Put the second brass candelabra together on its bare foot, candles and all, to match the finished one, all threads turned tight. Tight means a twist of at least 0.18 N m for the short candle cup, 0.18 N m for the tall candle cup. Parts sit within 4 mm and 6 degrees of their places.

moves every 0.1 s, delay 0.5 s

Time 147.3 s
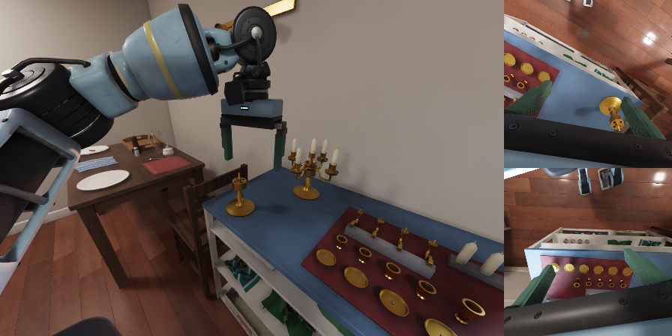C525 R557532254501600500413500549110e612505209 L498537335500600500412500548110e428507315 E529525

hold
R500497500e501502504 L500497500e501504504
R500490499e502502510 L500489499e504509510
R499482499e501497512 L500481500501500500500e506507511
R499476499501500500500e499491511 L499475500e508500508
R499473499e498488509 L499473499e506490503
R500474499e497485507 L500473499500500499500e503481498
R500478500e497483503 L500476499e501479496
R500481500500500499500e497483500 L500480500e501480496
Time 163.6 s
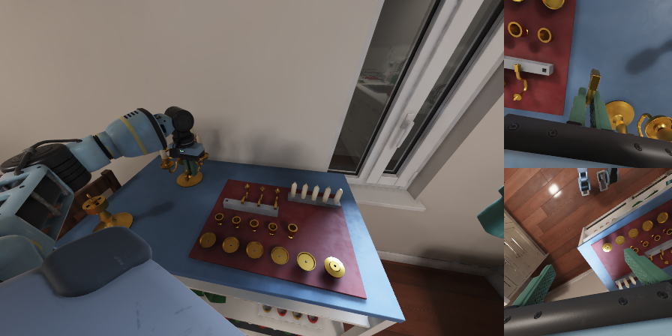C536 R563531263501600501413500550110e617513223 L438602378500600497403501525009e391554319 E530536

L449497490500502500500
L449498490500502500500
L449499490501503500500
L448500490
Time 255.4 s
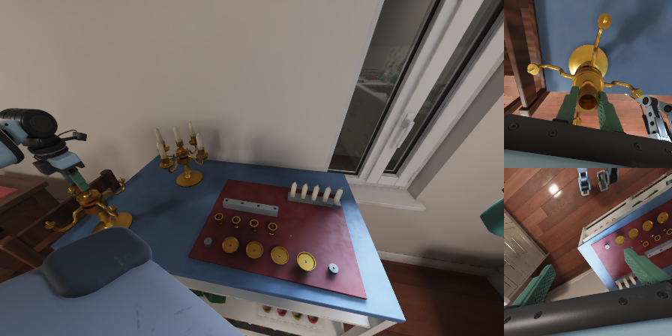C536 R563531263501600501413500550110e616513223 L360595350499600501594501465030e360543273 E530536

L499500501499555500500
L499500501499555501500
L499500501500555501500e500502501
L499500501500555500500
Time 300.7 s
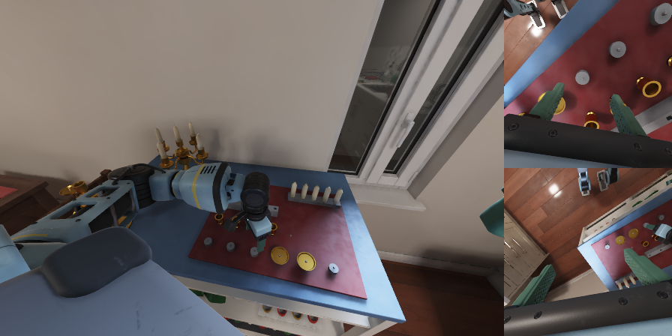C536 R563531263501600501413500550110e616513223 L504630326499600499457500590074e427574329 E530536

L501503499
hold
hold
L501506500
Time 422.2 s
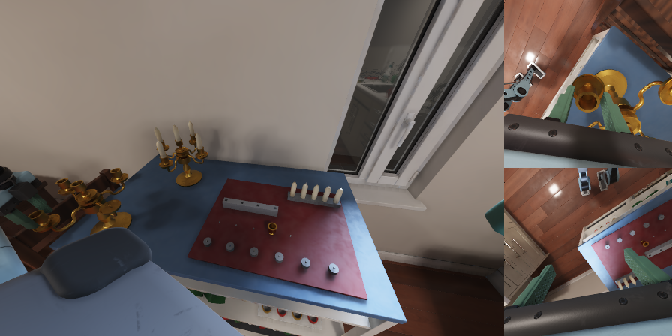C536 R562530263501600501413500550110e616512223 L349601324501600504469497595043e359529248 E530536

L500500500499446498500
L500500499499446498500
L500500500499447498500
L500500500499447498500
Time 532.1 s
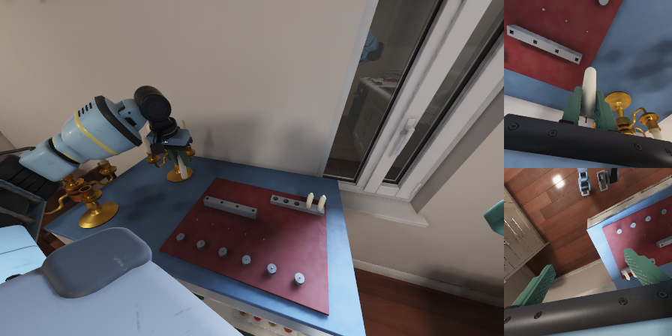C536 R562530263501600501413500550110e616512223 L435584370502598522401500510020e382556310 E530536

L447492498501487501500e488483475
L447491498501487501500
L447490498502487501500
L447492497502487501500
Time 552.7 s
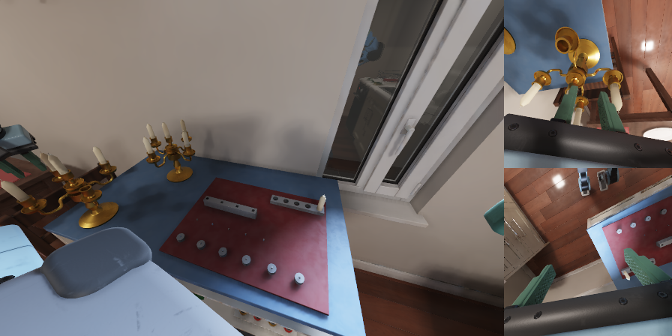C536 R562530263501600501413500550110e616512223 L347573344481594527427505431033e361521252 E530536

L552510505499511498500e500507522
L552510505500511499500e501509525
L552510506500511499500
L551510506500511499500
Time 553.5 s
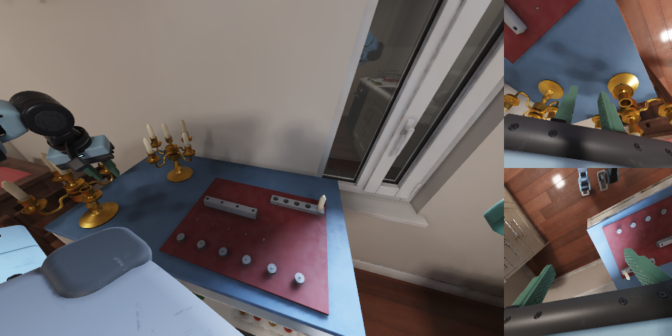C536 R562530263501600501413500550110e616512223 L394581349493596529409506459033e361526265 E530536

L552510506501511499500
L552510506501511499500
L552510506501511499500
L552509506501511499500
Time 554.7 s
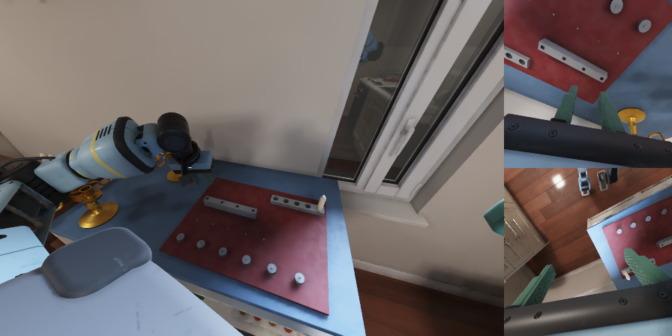C536 R562530263501600501413500550110e616512223 L462594357511595530401509507033e387561314 E530536

L552509506503511499500e542507511
L552510506503511499500e541504509
L552509506503510499500
L552509506503510499500
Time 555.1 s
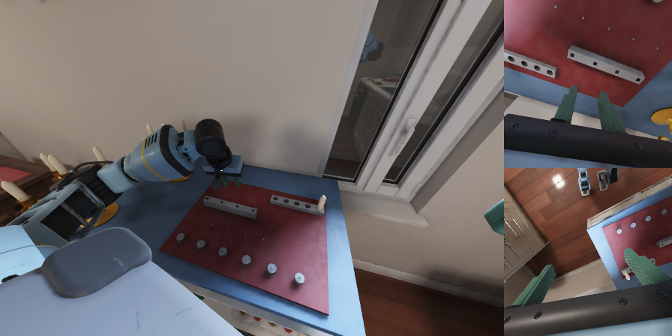C536 R562530263501600501413500550110e616512223 L485599360517594531403510524033e405571323 E530536

L552509506504510499500
L552509506504510499500
L552509506504510499500
L551510506504510499500
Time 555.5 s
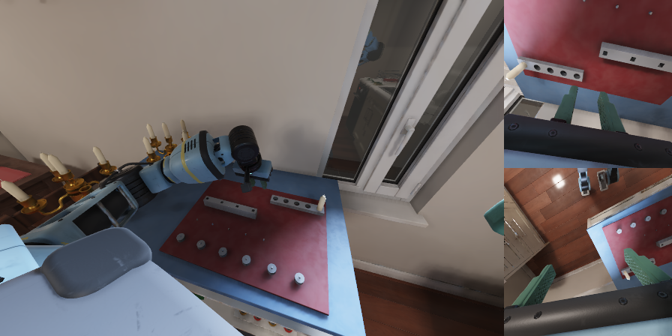C536 R562530263501600501413500550110e616512223 L508603362522592531409509539033e424574329 E530536

L551509506504510499500
L552510506504510499500
L551510506505510499500
L546514505505510499500
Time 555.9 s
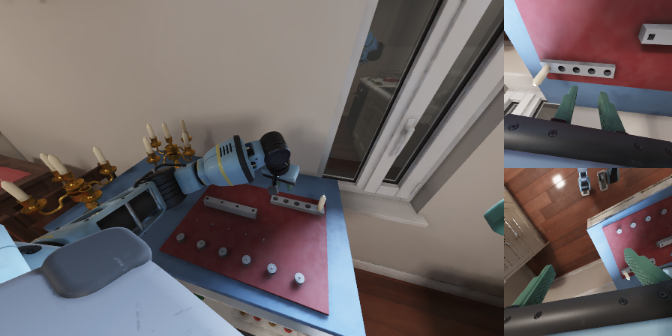C536 R562530263501600501413500550110e616512223 L531607365528591532416507553033e444576330 E530536

L537517505504508499500
L523518504502504499500
L511517502
L503511502
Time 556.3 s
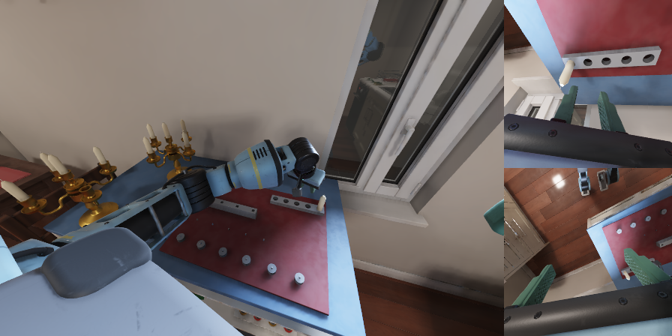C536 R562530263501600501413500550110e616512223 L554611368533589532425504566033e464575326 E530536

L500504501
hold
hold
L500507500501500500500e498501501
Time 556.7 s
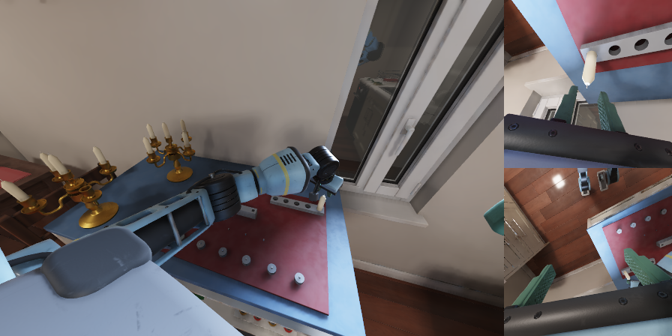C536 R562530263501600501413500550110e616512223 L570618369537587532433501574033e479573320 E530536

L500515499502500500500e497505500
L500517499e498507498
L500516500e500507496
L500515500e501505495
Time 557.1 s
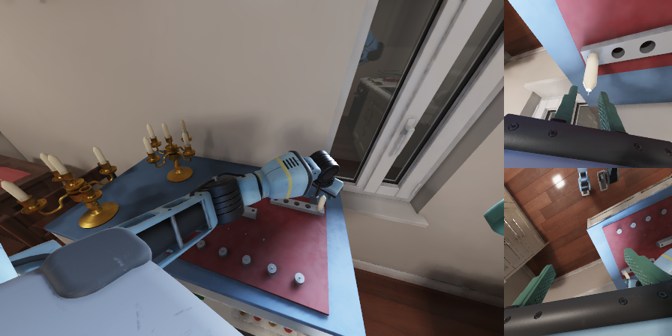C536 R562530263501600501413500550110e616512223 L571621370538587533433501574033e481574319 E530536

L500513499
L500507500
hold
hold
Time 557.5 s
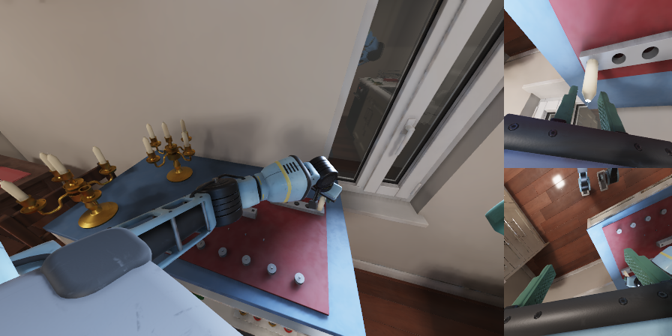C536 R562529263501600501413500550110e616512222 L571625369538586534433500574033e480576319 E530536

L500500500500500499467
hold
L499500500500500500500
hold
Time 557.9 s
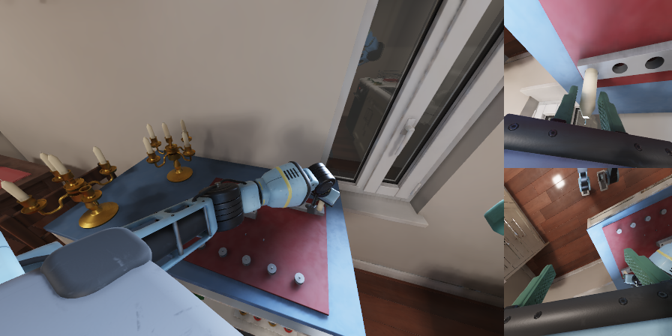C536 R562530263501600501413500550110e616512223 L571631369538586534433500574033e481578317 E530536

hold
hold
L500488500
L497477500
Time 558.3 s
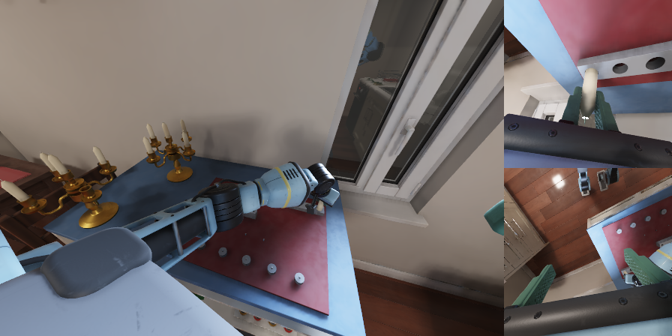C536 R562530263501600501413500550110e616512223 L571631369538586534433500574021e481578317 E530536

L487473499500498501500
L474477498498495501500
L460481497497492501500
L450486497497490502500
L446488497497489502500
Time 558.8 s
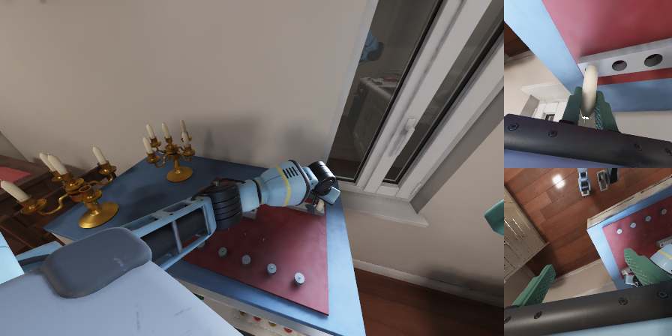C536 R562530263501600501413500550110e616512223 L571627369538586534433500574020e480578318 E530536

L446488496496489502500e455500511
L446489496497489502500e455497509
L445488496497489502500
L445488496497489502500
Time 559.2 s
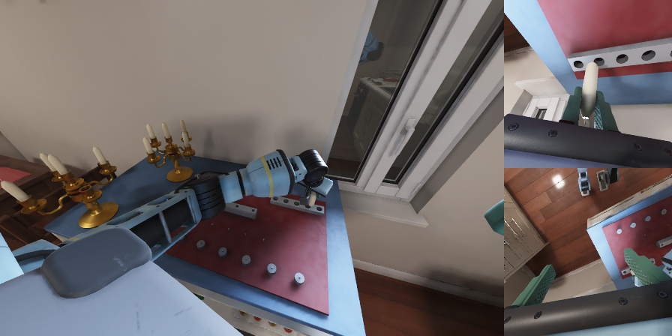C536 R562530263501600501413500550110e616512223 L555617368533587536425501566020e464577325 E530536

L445489496497489502500
L445489496498488502500
L446489496498488502500
L446489496498489502500
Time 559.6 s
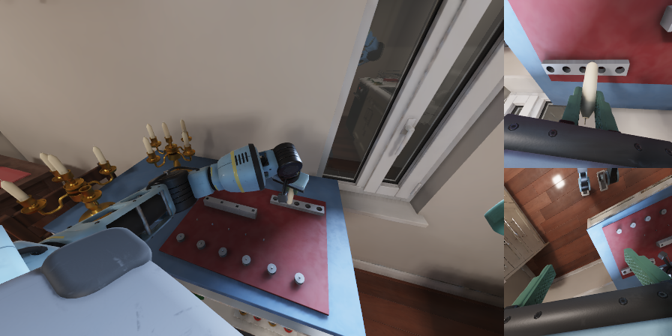C536 R562530263501600501413500550110e616512223 L534612366526589537416502555020e448577329 E530536

L445488497499489502500e458488493
L445488496499488502500e458486491
L446488496499488502500e459485489
L446489496499489502500e459486486
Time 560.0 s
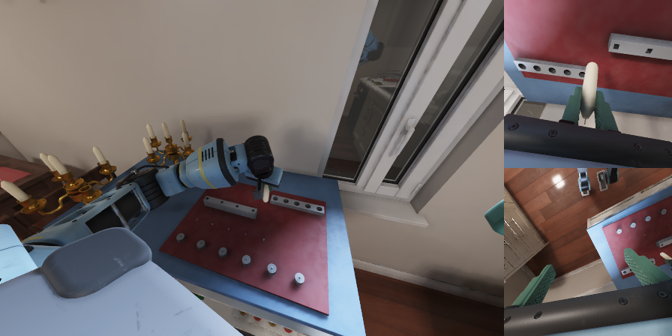C536 R562530263501600501413500550110e616512223 L510607364518591538408501540020e430576329 E530536

L445488496499489501500
L446488496500488501500
L446487496500488502500
L446488496500489502500
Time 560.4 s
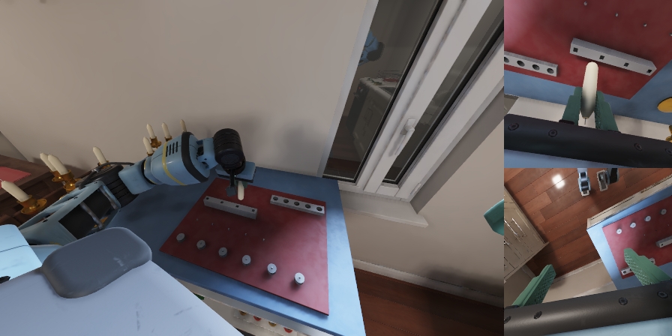C536 R562530263501600501413500550110e616512223 L487602363509592539403499524020e411572326 E530536

L446488496501489501500
L446488496501489501500
L447487496501489501500
L447487496501489501500
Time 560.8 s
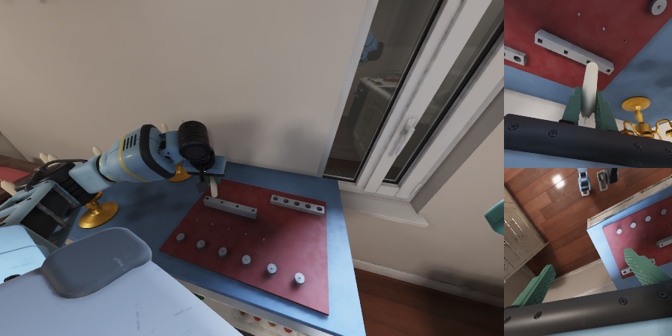C536 R562530263501600501413500550110e616512223 L463596361501592540400498506020e393565318 E530536

L447487496502489502500
L446487496502489502500e480469460
L446488496502489501500e483473459
L447488496503489501500
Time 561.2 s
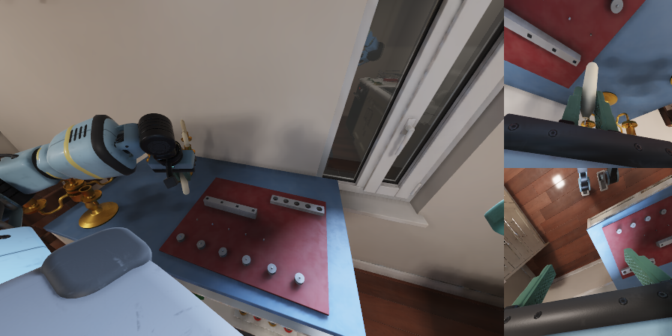C536 R562530263501600501413500550110e616512223 L439591359492591540401496490020e377553305 E530536

L447487496503488501500
L446488496503488501500
L446489496504488501500
L446490496504489501500
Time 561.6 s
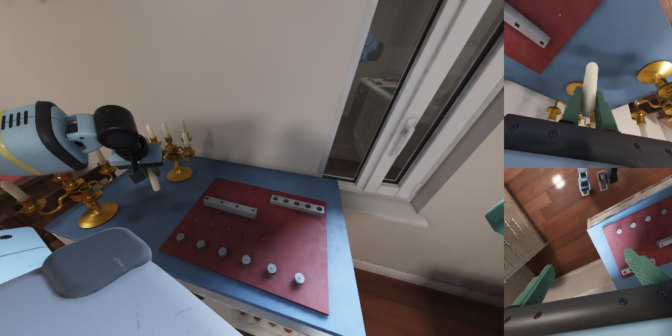C536 R562530263500600501413500550110e616512223 L415585357484590541404495473020e366538288 E530536

L446492496503490501500
L448496496504490501500e498496477
L453500497504490501500e498500482
L466505498503493501500
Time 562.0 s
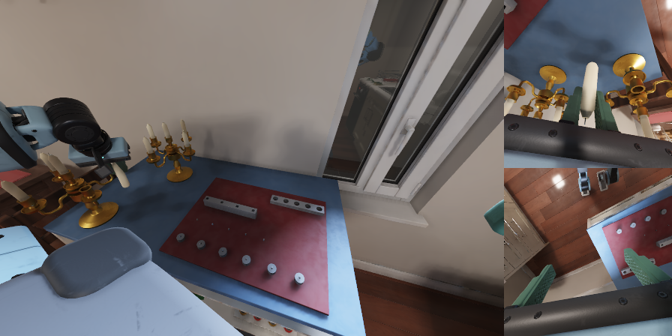C536 R562530263501600501413500550110e616512223 L392580355475587542410495456020e361528271 E530536

L480508498
L491505499
hold
hold
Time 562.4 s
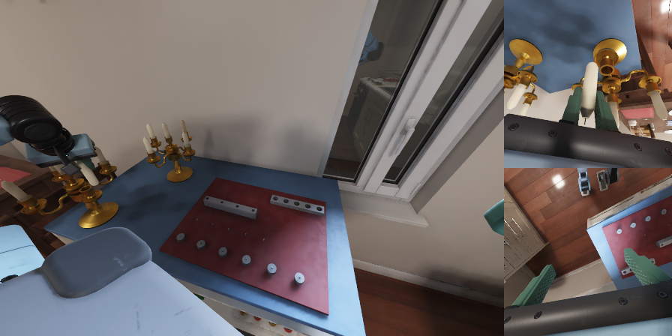C536 R562530263501600501413500550110e616512223 L368577353468585542418498442020e360524259 E530536

hold
hold
L500501500
L500502499501499500500
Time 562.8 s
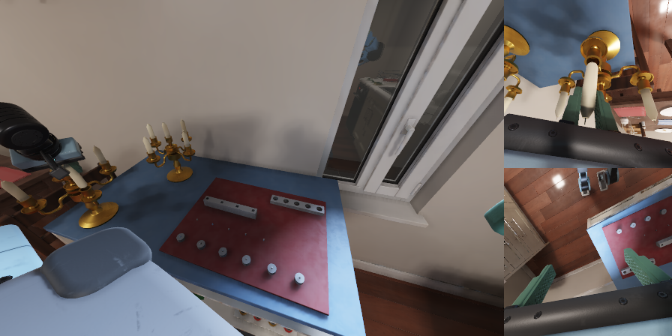C536 R562530263501600501413500550110e616512223 L360579353465584542421498439020e360524255 E530536

L500503499502499501500
L500504500
L500505500
L500505500
L499505500
L499505501
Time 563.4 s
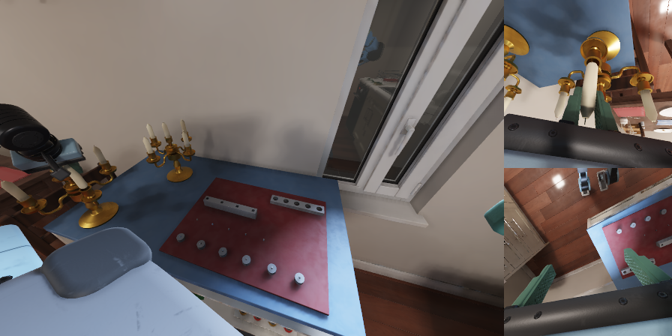C536 R562530263501600501413500550110e616512223 L361580352465583543421498438020e360524255 E530536

L499505501
L499505501
L499505501
L499505501
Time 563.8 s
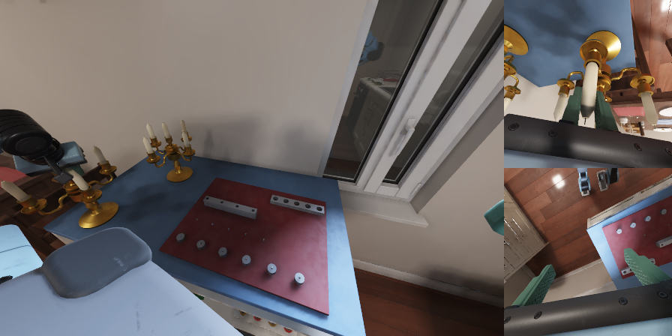C536 R562530263501600501413500550110e616512223 L361582352464583543421498438020e360524255 E530536

L499505500
L498505500
L498505501
L499505501
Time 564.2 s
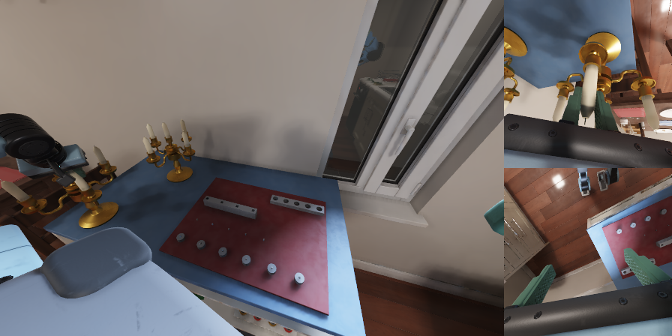C536 R562530263501600501413500550110e616512223 L360584353464583543421498438020e360525256 E530536

L498505501
hold
hold
L500500500500500500500
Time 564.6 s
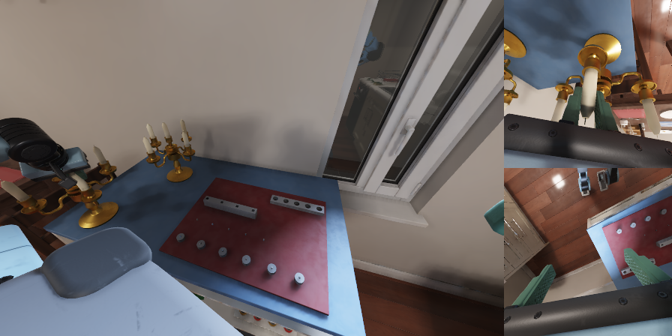C536 R562530263501600501413500550110e616512223 L360587353464583543421498438020e360525256 E530536

hold
hold
hold
L500500500500500500513
hold
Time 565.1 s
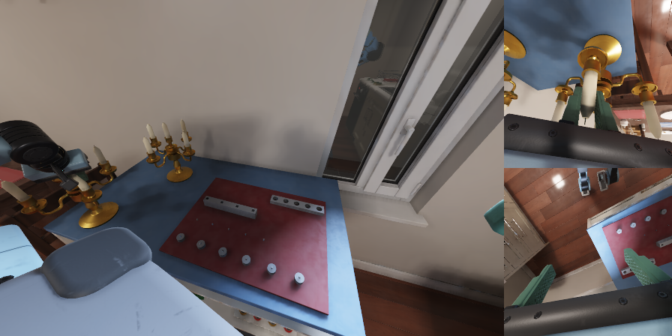C536 R562530263501600501413500550110e616512223 L360588353465583543421499438020e360525257 E530536

hold
hold
L499497501
L499488501
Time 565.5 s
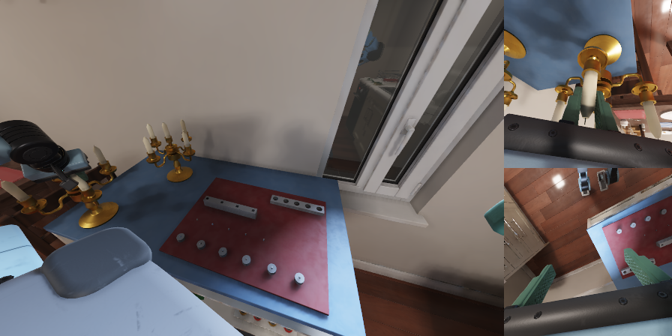C536 R562530263501600501413500550110e616512223 L360588353465583543421499438020e360525256 E530536

L499479501500500501500
L500472500
L505471500500500500527
L517475500
L529481501
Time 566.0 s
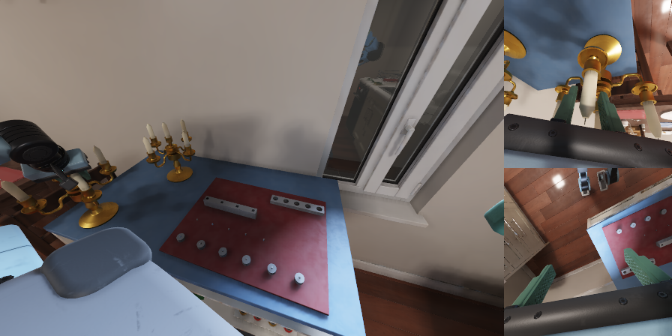C536 R562530263501600501413500550110e616512223 L360587353465583543421499438033e360525256 E530536

L539485502
L544488502e501503520
L543489501e501506523
L537491501
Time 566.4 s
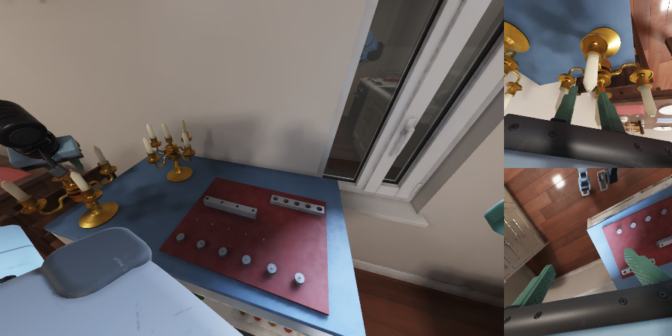C536 R562530263501600501413500550110e616512223 L361576353464583543421498438038e360523255 E530536

L528493501
L518496501
L508498500
hold
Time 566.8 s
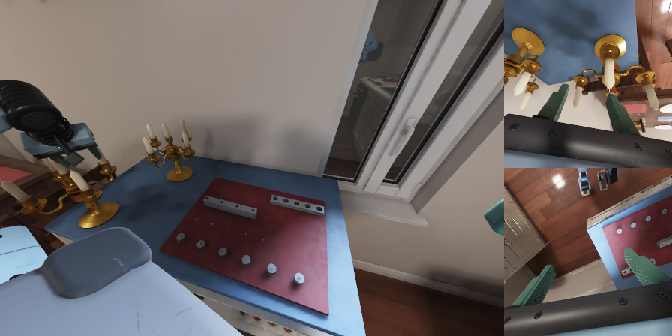C536 R562530263501600501413500550110e616512223 L376569353464583543421498438060e361522261 E530536

hold
hold
hold
hold
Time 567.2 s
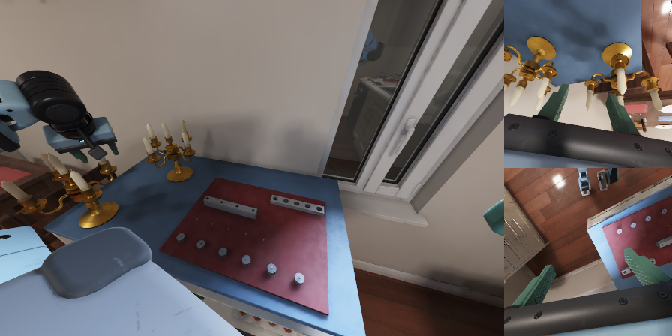C536 R562530263501600501413500550110e616512223 L389566354464583543421498438060e362525269 E530536

hold
hold
hold
hold
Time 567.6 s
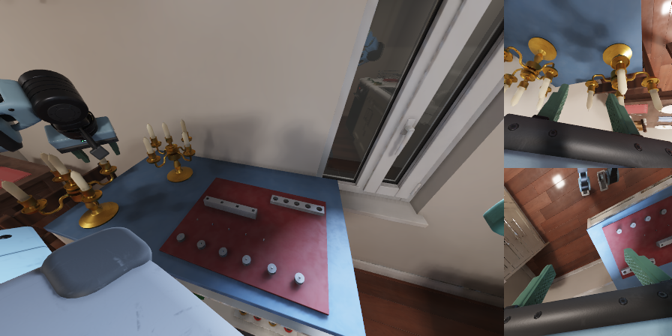C536 R562530263501600501413500550110e616512223 L390566354465583543421498438060e362525270 E530536

hold
hold
hold
hold
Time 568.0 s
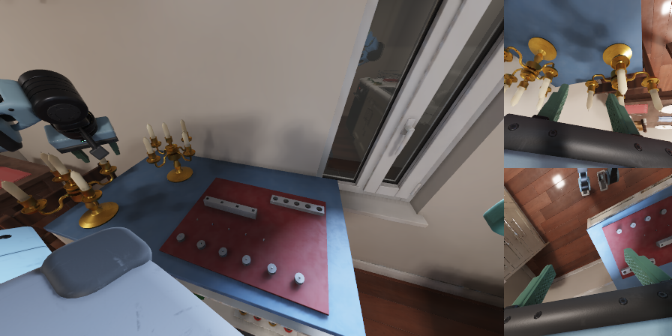C536 R562530263501600501413500550110e616512223 L390566354465583543421498438060e362525269 E530536

done
